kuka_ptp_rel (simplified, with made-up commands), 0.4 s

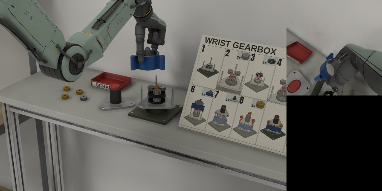R joints -7 32 85 3 -81 -5, 760 118 173, -1 0 -100, 98 22 -1, 49, tips 19 9 149, 19 101 150, 8 54 76, -13 51 68. Torso joints 692. Camera -399 -909 708, 68 61 -41, 67 -74 0

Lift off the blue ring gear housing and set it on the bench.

PTP_REL {A1 -3.70, A2 2.56, A3 -17.38, A4 -2.20, A5 14.94, A6 3.12}
GRIP(33.2)
